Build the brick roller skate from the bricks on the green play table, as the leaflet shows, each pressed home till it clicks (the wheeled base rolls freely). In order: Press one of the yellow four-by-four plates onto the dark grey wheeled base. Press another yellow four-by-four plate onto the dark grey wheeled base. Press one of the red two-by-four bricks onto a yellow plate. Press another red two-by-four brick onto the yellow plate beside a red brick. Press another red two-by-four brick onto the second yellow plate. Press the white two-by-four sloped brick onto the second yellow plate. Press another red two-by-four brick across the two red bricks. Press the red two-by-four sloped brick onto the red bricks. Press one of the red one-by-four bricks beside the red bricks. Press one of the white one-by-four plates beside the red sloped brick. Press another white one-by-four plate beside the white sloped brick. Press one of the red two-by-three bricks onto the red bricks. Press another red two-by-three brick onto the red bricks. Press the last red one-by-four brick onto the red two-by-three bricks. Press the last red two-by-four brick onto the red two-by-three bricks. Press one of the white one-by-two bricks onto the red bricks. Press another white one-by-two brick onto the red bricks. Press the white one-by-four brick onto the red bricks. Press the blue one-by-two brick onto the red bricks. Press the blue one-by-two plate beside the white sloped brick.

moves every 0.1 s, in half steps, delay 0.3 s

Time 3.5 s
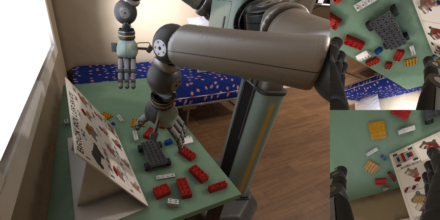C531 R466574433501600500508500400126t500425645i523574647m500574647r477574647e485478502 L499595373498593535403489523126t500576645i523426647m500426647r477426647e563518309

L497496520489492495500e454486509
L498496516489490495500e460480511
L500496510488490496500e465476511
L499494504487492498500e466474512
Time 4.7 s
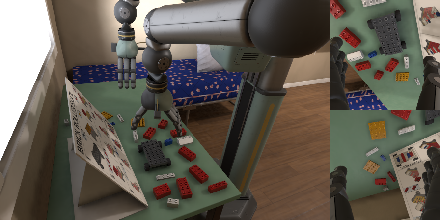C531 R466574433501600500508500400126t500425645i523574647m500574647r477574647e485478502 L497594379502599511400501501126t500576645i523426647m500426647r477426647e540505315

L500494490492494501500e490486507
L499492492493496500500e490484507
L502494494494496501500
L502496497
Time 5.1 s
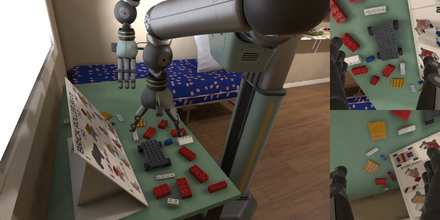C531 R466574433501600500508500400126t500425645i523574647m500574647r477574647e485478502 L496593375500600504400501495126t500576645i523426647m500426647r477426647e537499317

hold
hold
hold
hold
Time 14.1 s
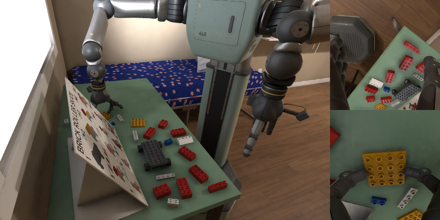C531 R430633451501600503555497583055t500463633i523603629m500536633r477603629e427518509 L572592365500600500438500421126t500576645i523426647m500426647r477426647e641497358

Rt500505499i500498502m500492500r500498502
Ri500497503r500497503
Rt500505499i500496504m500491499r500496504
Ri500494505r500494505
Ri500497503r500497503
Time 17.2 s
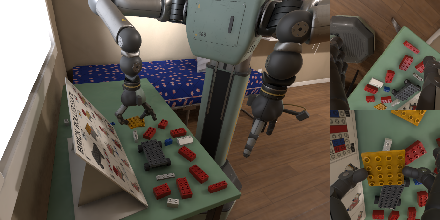C531 R476612410502600502583497556053t500464632i523581644m500534633r477581644e439509465 L572592365500600500438500421126t500576645i523426647m500426647r477426647e641497358

R558522420498518500500
R549530433500514500500
R537532452500510498500
R519530474498506500500
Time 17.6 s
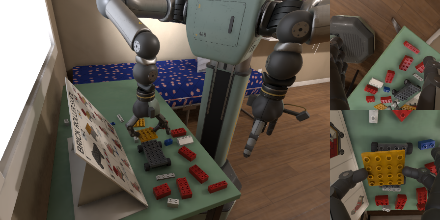C531 R490612390502600501590498544053t500464633i523579644m500534633r477579644e453511446 L572592365500600500438500421126t500576645i523426647m500426647r477426647e641497358

R507524489498504500500
hold
R500500502498500500500
hold
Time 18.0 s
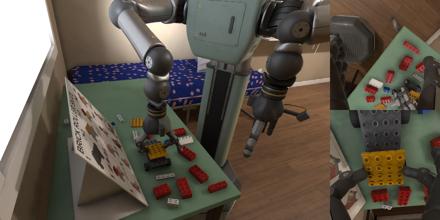C531 R498619378502600502593497536053t500464633i523579644m500534633r477579644e464517437 L572592365499600500438500421126t500576645i523426647m500426647r477426647e641497358

R500498502
hold
hold
R498498504
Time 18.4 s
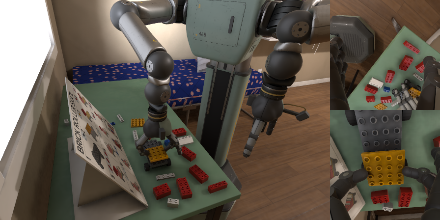C531 R498621377502600501593498535053t500464633i523579644m500534633r477579644e465519436 L572592365499600500438500421126t500576645i523426647m500426647r477426647e641497358

R499496506
R498496504
hold
hold
R500504502500500502500
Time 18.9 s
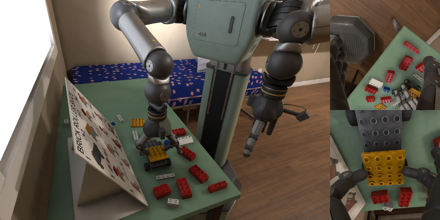C531 R498621378502600501593498536053t500464633i523579644m500534633r477579644e465518437 L572592365499600500438500421126t500576645i523426647m500426647r477426647e641497358

R500510502501498506500
R500512502
R500510502
hold
hold
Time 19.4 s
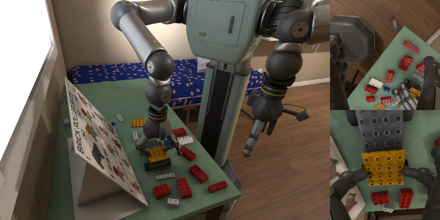C531 R498622377500600501593499536053t500464633i523579644m500534633r477579644e466519436 L572592365500600500438500421126t500576645i523426647m500426647r477426647e641497358

hold
hold
R500500502500502500500
R500502502
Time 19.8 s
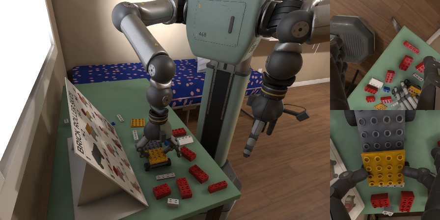C531 R498623377499600501593500536053t500464633i523579644m500534633r477579644e467520435 L572592365500600500438500421126t500576645i523426647m500426647r477426647e641497358

R500504504
R500504504
hold
hold
R500500504t500508498m500488497
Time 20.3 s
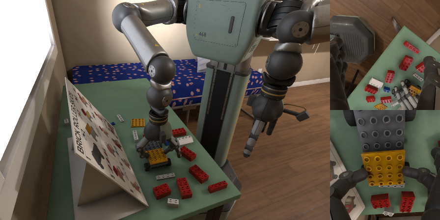C531 R498624377499600501593500536053t500464633i523579644m500534633r477579644e467520435 L572592365499600500438500421126t500576645i523426647m500426647r477426647e641497358

Rt500499500m500499500
R500498504t500499501m500501501
R500496504t500499502m500501502
R500492504m500502503
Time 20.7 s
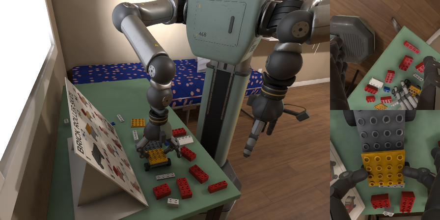C531 R498624377499600501593500536053t500464633i523579644m500534633r477579644e467520435 L572592365499600500438500421126t500576645i523426647m500426647r477426647e641497358

R500490502t500498503m500502503
R500488502t500499502i500506497r500506497
R500488502i500514492r500514492
Ri500517490m500500501r500517490
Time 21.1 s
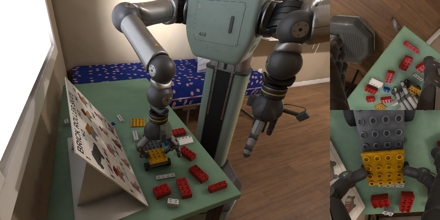C531 R498623378499600501593500536055t500463634i523579644m500535635r477579644e466520435 L572592365500600500438500421126t500576645i523426647m500426647r477426647e641497358

Ri500515490r500515490
Ri500511492r500511492
hold
Rt500502497i500505496m500498498r500505496
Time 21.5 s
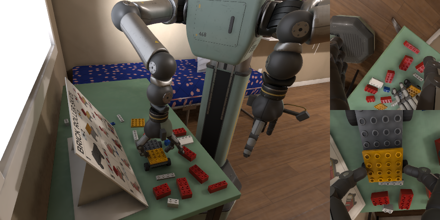C531 R498622378499600501593500536058t500461636i523590638m500537637r477590638e466519436 L572592365499600500438500421126t500576645i523426647m500426647r477426647e641497358

Rt500505493m500495493
hold
Rm500496496
Rm500496499
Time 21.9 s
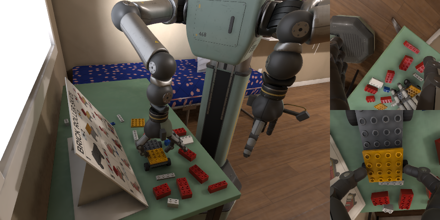C531 R498622378499600501593500536057t500462636i523601630m500536637r477601630e466519436 L572592365499600500438500421126t500576645i523426647m500426647r477426647e641497358

Rm500495500
Rt500502500m500495500
Rt500503501m500495500
Rm500495500
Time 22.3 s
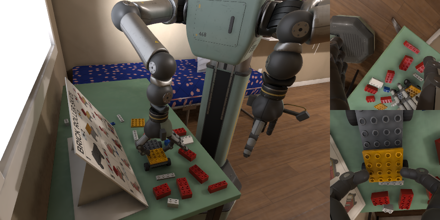C531 R498622378499600501593500536045t500467628i523603629m500530631r477603629e466519436 L572592365499600500438500421126t500576645i523426647m500426647r477426647e641497358

Rt500505500m500495500
Rt500506500m500495500
Rm500495500
Rt500504500m500495500
